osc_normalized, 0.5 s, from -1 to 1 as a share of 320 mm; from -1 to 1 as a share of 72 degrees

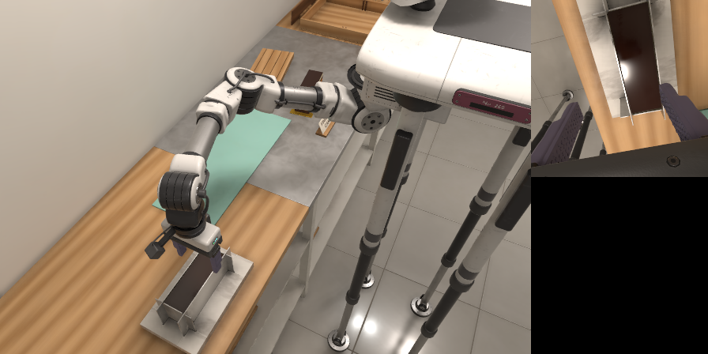R 410 570 206, 0 0 -100, 100 0 0, 80. Base. Camera 46 905 984, 33 -58 -74, -88 -47 -2

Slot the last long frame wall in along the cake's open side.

done
